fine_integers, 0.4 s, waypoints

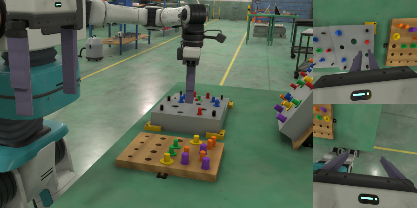R 289 -309 244, 0 0 -100, 0 -100 0, 128. L 430 259 106, 0 1 -100, 12 -99 -1, 23. Base. Camera 618 -824 413, -25 92 -29, 96 27 3
28872,-30883,24403,31407,-5,-3,12800,42965,25891,10590,-31285,-1888,7,2293,0,0,0

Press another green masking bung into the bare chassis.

28881,-30874,24437,31418,-8,5,12800,43249,9745,8485,-31428,-213,19,2293,-2,3,3
